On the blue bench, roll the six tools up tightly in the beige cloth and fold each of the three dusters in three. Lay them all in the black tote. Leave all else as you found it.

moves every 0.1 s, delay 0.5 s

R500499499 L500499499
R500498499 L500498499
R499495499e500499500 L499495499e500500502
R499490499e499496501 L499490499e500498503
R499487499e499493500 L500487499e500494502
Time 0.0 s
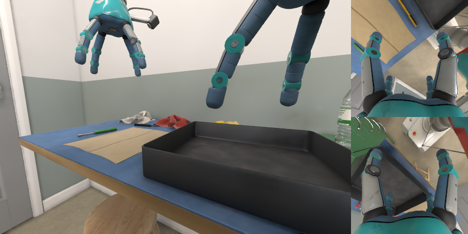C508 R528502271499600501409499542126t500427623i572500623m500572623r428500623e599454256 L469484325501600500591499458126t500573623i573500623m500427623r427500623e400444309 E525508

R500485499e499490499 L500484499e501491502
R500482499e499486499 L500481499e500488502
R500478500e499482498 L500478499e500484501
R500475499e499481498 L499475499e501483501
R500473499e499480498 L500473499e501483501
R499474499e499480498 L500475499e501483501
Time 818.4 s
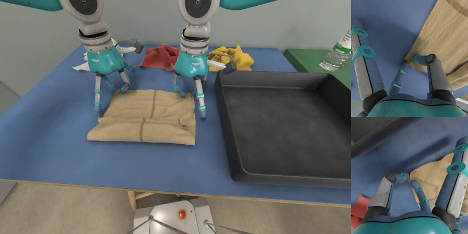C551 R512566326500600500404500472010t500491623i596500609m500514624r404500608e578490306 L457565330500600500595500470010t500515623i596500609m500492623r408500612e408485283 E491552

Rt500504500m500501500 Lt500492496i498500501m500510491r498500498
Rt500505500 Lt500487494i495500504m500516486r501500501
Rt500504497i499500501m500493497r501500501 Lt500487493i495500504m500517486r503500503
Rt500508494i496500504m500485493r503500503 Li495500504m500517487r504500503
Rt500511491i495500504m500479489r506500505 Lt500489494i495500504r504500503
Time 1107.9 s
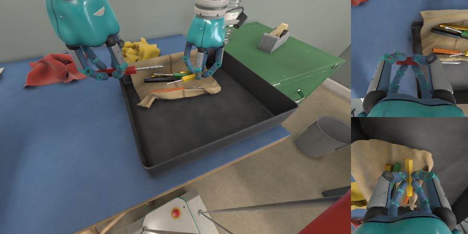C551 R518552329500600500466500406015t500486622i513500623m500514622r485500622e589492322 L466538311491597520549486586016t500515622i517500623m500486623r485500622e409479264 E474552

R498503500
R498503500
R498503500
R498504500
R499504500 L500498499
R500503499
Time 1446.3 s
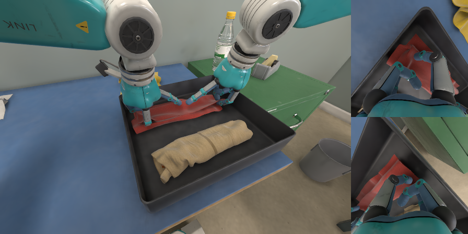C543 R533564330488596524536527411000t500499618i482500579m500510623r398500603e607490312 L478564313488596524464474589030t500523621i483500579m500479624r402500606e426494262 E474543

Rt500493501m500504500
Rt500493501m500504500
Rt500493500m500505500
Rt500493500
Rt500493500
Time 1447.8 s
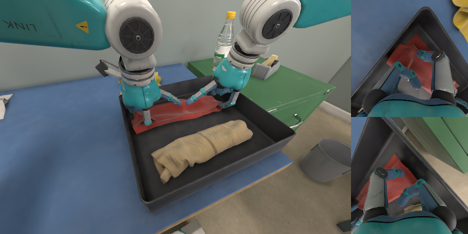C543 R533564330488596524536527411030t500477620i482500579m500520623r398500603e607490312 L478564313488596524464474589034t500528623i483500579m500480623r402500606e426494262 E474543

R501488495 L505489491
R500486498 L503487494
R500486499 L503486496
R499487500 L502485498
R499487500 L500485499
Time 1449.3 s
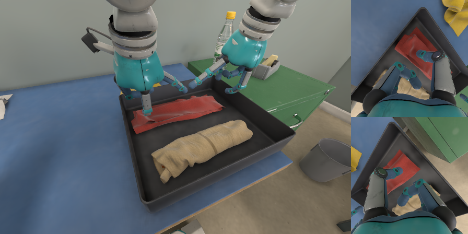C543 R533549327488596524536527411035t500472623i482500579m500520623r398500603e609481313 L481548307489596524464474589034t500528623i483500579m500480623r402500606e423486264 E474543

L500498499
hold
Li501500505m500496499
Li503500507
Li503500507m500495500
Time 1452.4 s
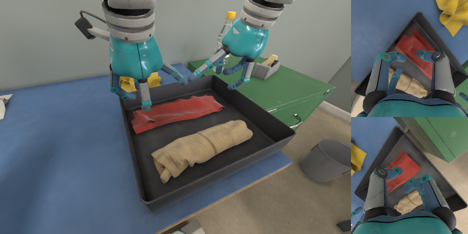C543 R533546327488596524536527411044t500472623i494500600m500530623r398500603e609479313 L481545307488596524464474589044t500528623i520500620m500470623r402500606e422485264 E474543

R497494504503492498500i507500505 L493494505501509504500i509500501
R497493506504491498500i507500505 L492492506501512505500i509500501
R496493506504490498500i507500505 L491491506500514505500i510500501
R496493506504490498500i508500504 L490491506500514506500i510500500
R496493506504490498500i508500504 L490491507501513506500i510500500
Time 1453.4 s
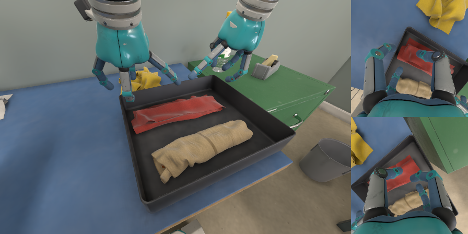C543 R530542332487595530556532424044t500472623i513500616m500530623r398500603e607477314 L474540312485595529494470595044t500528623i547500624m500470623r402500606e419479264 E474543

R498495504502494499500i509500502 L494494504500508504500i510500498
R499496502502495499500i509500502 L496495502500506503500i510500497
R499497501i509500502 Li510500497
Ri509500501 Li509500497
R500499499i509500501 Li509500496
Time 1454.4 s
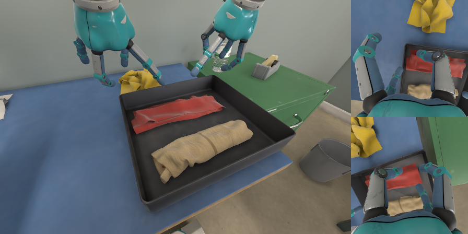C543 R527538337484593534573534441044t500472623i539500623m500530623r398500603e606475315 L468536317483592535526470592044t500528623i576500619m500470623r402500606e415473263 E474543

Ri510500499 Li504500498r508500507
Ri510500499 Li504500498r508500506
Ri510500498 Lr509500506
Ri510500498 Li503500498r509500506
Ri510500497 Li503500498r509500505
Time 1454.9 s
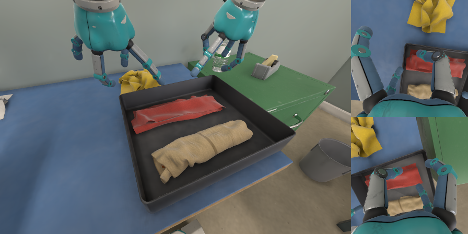C543 R527538337484593534573534441044t500472623i552500624m500530623r398500603e606475315 L468536317483592535526470592044t500528623i587500613m500470623r406500610e415473263 E474543

Ri510500497 Li503500498r509500505
Ri509500497 Lr509500505
Ri509500496 Li503500498r510500504
Ri509500496 Lr510500504
Ri509500496 Li503500498r510500504
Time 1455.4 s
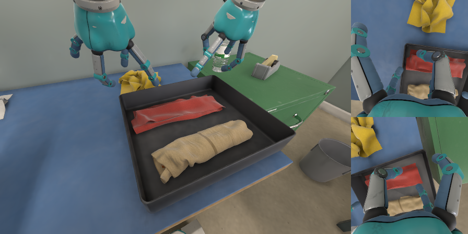C543 R527538337484593534573534441044t500472623i567500621m500530623r398500603e606475315 L468536317483592535526470592044t500528623i592500611m500470623r419500619e415473263 E474543

Li503500498r510500503
Ri505500498r505500505 Lr510500503
Ri504500498r508500507 Li501500499r510500502
Rr508500507 Lr510500502
Ri503500499r508500507 Lr510500502
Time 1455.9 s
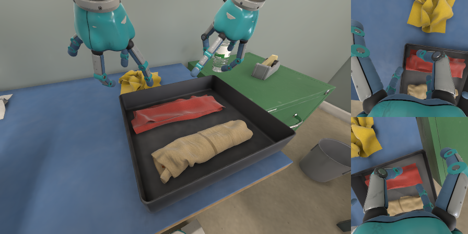C543 R527538337484593534573534441044t500472623i579500616m500530623r398500603e606475315 L468536317483592535526470592044t500528623i596500608m500470623r432500625e415473263 E474543

Ri503500499r508500506 Lr510500501
Ri503500499r509500506 Lr510500501
Ri503500499r509500506 Lr510500501
Ri503500498r509500505 Lr510500500
Ri503500498r509500505 Lr510500500
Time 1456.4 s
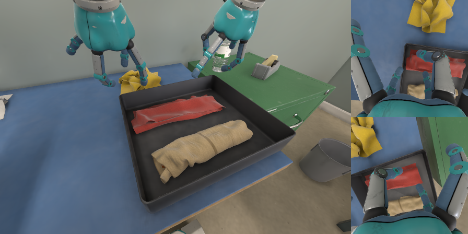C543 R527538337484593534573534441044t500472623i585500614m500530623r407500611e606475315 L468536317483592535526470592044t500528623i598500607m500470623r446500628e415473263 E474543

Ri503500498r509500505 Lr510500499
Rr509500504 Lr510500499
Rr510500504 Lr510500499
Ri503500498r510500503 Lr510500498
R500498500500499500500r510500503 L499499501501502501500r510500498
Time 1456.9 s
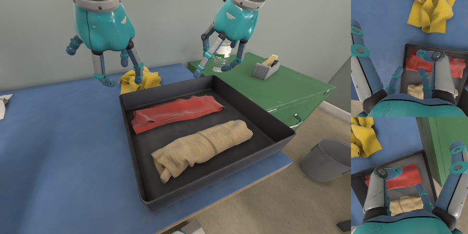C543 R527538337484593534573534441044t500472623i589500612m500530623r420500619e606475315 L468536317483592535526470592044t500528623i598500607m500470623r461500629e415473263 E474543

R499498501501497499500r510500503 L498499503501504502500r510500497
R499498503502494498500i503500498r510500502 L496499505500507503500r510500497
R498498504503491498500r510500502 L493500508499510504500r509500497
R497498505503490497500r510500501 L492500509500512506500r509500496
R496498506503490497500i503500498r510500501 L492500509500513506500r509500496
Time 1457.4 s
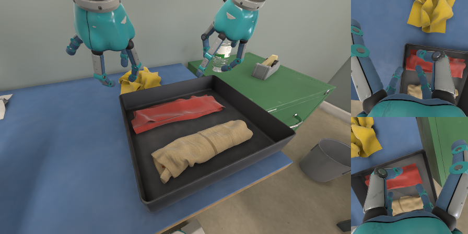C543 R527538337484593534574534442044t500472623i591500611m500530623r433500625e606475315 L468536317483592535527470592044t500528623i598500607m500470623r475500627e415473263 E474543

R496498506503490497500r510500501 L492500510500513506500r509500496
R497498505503490497500i503500498r510500500 L492500510500513506500r509500496
R497498505503490497500i503500498r510500500 L492500509500513506500r508500495
R497497505503490497500r510500500 L492500509500512506500r508500495
R497497505503490497500r510500499 L492500510500513506500r508500495
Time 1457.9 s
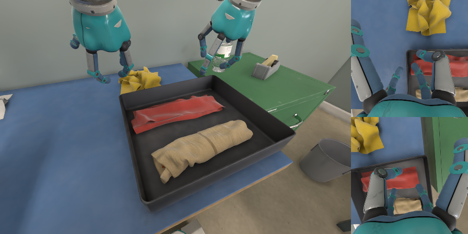C543 R525538340483592536585532457044t500472623i595500609m500530623r449500627e605475316 L464536322482591538549474583044t500528623i598500607m500470623r490500622e415472263 E474543

R497498505503490497500r510500499 L492501509500514506500r508500494
R497498505503490497500i500500499r510500498 L493501509500514506500r507500494
R497498505503490497500i501500499r510500498 L493502509500515507500r507500494
R497499505503490498500i500500499r510500498 L493503509500514507500r507500494
R496499505503490498500i499500500r509500497 L494504509500512505500r507500493
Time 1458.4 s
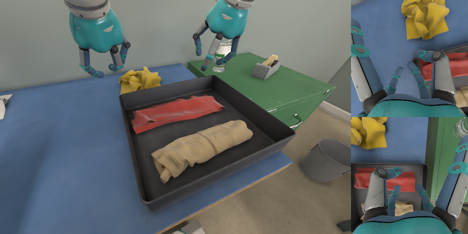C543 R524537343482591537592529475044t500472623i599500606m500530623r462500628e603474317 L459537328482589542568480570044t500528623i598500607m500470623r500500616e414471263 E474543

R496499505503491497500i499500501r509500497e494493503 L494504509500510504500r506500493
R495499506502492497500r509500497e492490504 L494506509500508503500r506500493
R494499505502491498500r509500496e491484504 L495507509500506502500r505500494e500504499
R494499505502491498500r509500496e486472505 L497507508500506502500r503500495e502506501
R495499506503492497500r509500496e482461504 L498507507500506503500r502500496
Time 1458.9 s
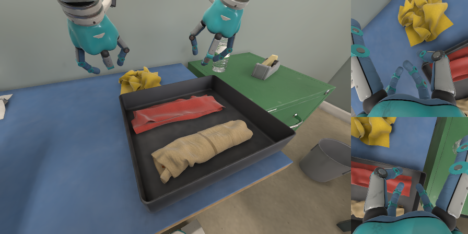C543 R521537346479590538597525495044t500472623i596500608m500530623r476500625e602473317 L456539333483587547586490550044t500528623i598500607m500470623r511500607e413471262 E474543

R495499506502492497500r508500496e477460503 L497508507500506503500r501500497
R496499506502492497500r508500495e477462501 L497509507500506502500r501500497
R496500506502492497500r508500495e474466500 L498509507500506502500r501500497
R496501505502492497500r508500495e473471499 L498509506500506503500r501500497
R496500505502493497500r507500495e474474498 L498506507501505502500r501500497
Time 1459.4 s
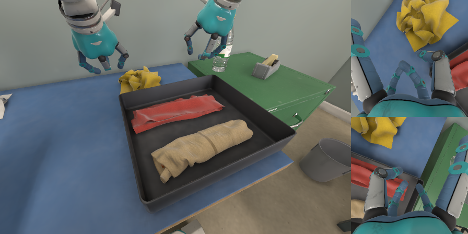C543 R518537350478589539597519512044t500472623i598500606m500530623r489500619e595460320 L453543338485586548592495538044t500528623i598500607m500470623r517500599e414474263 E474543

R498499504502494498500r507500494e478481498 L499505505501504501500r500500497
R499499503501496499500r507500494e485487498 L499504503500504501500r500500497
R499499501501498499500r507500494 L499502502r500500497
R500499500r506500494 L500500501500501501500r500500497
Rr506500493 Lr500500497
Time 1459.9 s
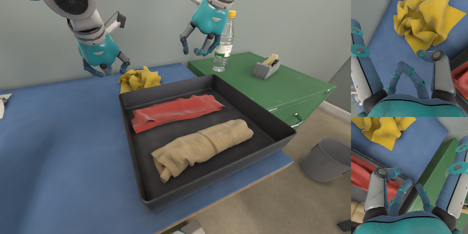C543 R519533357476589538595514527044t500472623i598500606m500530623r500500613e584438323 L454544346487586550596499528044t500528623i598500607m500470623r518500595e420473266 E474543

Rr506500493 Lr500500497
Rr505500493 Lr500500497
Rr505500493 Lr500500497
Rr505500493 Lt500493500m500505500r500500497
Rr504500493 Lr500500497
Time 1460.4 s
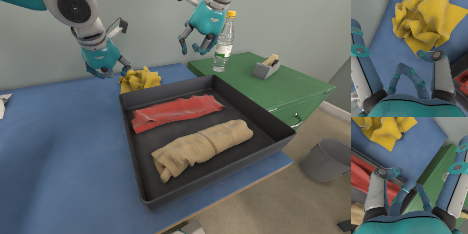C543 R515538354476589539594512531044t500472623i598500606m500530623r511500603e577439319 L451550344487585550597500523044t500528623i598500607m500470623r518500589e417478263 E474543

Lm500505500r500500497
Rr501500496 Lm500505500r500500497
Rr501500496 Lr500500497
Lr499500497
Rr500500497 Lr499500497
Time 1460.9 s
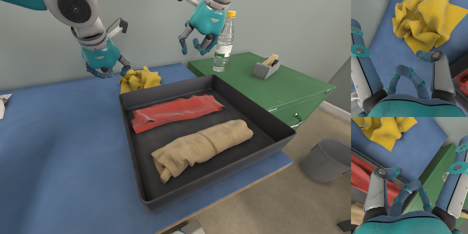C543 R515538354476589539594512531044t500472623i598500606m500530623r517500594e577439319 L451550344487585551597500524037t500523623i598500607m500473623r518500585e417478263 E474543

Rr500500497 Lr499500497
Rr500500497
Rr500500497
Rr500500497
Rr500500497
Rr499500497
Rr499500497 L500499499
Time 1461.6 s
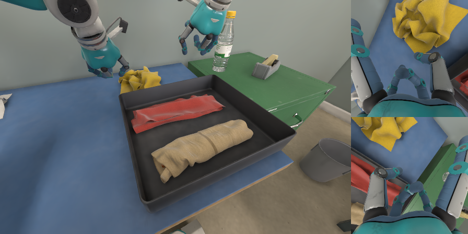C543 R515538354476589539594512531044t500472623i598500606m500530623r518500585e577439319 L451550344487585551597500524030t500521623i598500607m500478623r517500579e417478263 E474543

Rr499500497 L501502500
L501506501
Rr500500498 L501510502
Rr500500499 L502513503
L502515503
L502515503
L501514504
L502515503
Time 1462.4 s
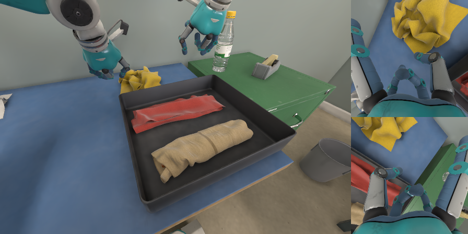C543 R515538354476589539594512531044t500472623i598500606m500530623r517500580e577439319 L451553345487585550597500524030t500521623i598500607m500478623r517500579e419481264 E474543

L501514501
L500512500
R500498499 L500509499
L501506499
hold
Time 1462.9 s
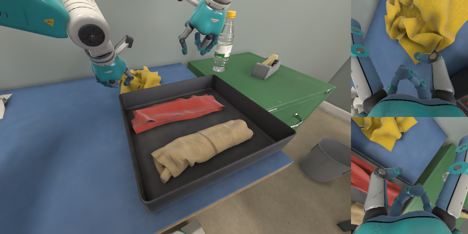C543 R515538354476589539594512531044t500472623i598500606m500530623r517500579e577439319 L452562347487586550597500524030t500521623i598500607m500478623r517500579e424488264 E474543

hold
hold
hold
Lt500494501m500504500
hold
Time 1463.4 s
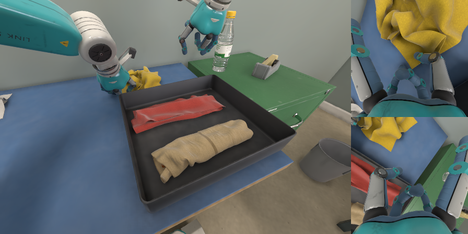C543 R515538354476589539594512531044t500472623i598500606m500530623r517500579e577439319 L452568347487585550597501524030t500521623i598500607m500478623r517500579e427491263 E474543

Lt500493500
Lt500492499m500504500
Lt500491498m500504500
Lt500491498m500504500
Lt500492497m500504500
Lt500493496m500505499
Lm500505499
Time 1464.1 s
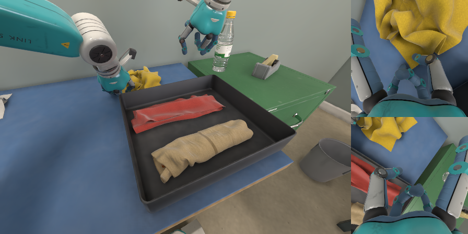C543 R515538354476589539594512531044t500472623i598500606m500530623r517500579e577439319 L452568347487585550597500524020t500515624i598500607m500481623r517500579e426491263 E474543

Lm500506498
Lt500498497m500506498
Lt500498498m500506498
Lm500506498
Lm500506497
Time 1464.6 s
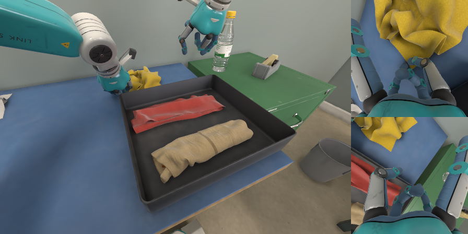C543 R515538354476589539594512531044t500472623i598500606m500530623r517500579e577439319 L452568347487585550597500524001t500502620i598500607m500487623r517500579e426491263 E474543

Lm500506497
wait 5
Lt500507501m500496500
hold
Lt500507501m500496500
Lt500507501m500496500
Lt500507501m500496500
Lt500507500m500496500
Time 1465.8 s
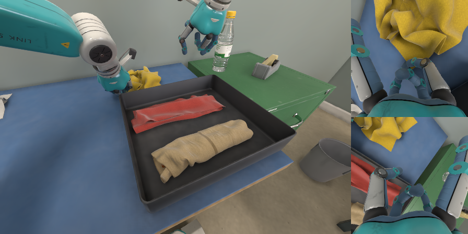C543 R515538354476589539594512531044t500472623i598500606m500530623r517500579e577439319 L452568347487585550597500524000t500502618i598500607m500492622r517500579e426491263 E474543

Lt500506500m500495500
Lt500503499m500494501
Lm500494501
hold
hold
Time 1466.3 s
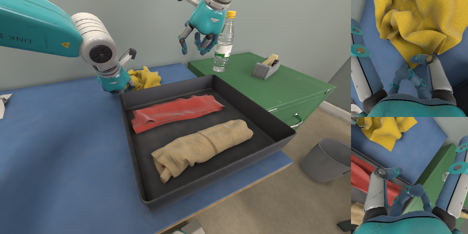C543 R515538354476589539594512531044t500472623i598500606m500530623r517500579e577439319 L452568347487585550597500524014t500514620i598500607m500486622r517500579e426491263 E474543

hold
L500500499
L500501499
Lt500500501
hold
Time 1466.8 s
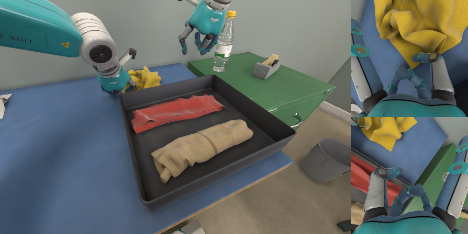C543 R515538354476589539594512531044t500472623i598500606m500530623r517500579e577439319 L452568347487585550597500524024t500517619i598500607m500479623r517500579e426491263 E474543

Lm500499501
Lm500498501
Lt500494501
Lt500496503m500504501
Lt500495502
Lt500493499
Lt500490497
Lt500489495
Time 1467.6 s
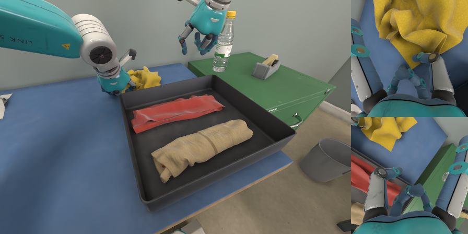C543 R515538354476589539594512531044t500472623i598500606m500530623r517500579e577439319 L452568347487585550597501524023t500516620i598500607m500479623r517500579e427492263 E474543

hold
hold
Lt500498499
hold
hold
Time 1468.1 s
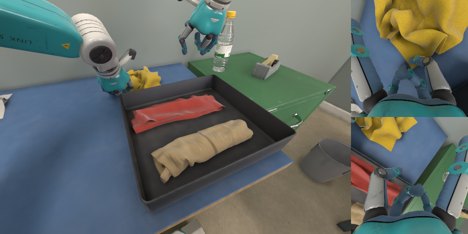C543 R515538354476589539594512531044t500472623i598500606m500530623r517500579e577439319 L452568347487585550597501524008t500503619i598500607m500481624r517500579e427491263 E474543

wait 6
L502499500500500501500
L502498500500500502500
L502496500499500503500
L501495500499500504500m500501500
L501495500499500504500m500501500
L501496500499500503500
L501497500500500502500
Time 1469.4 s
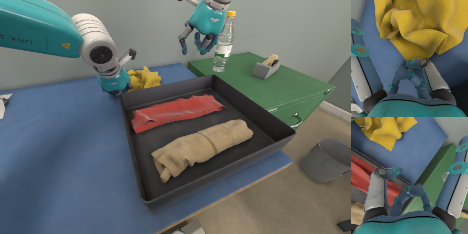C543 R515538355476589539594512531044t500472623i598500606m500530623r517500579e577439319 L452568347486585550597502524003t500499617i598500607m500482624r517500579e428491263 E474543

hold
L500498499
hold
Lt500506502m500496499
Lt500507501
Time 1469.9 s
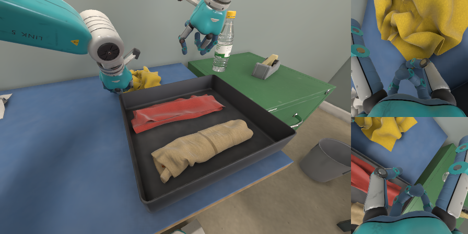C543 R515538354476589539594512531044t500472623i598500606m500530623r517500579e577439319 L453567347481585549597508524002t500499617i598500607m500483624r517500579e431491264 E474543

Lt500507501
Lt500507501m500495500
Lt500507501
Lt500507501
Lt500507500m500499500
Lt500507500
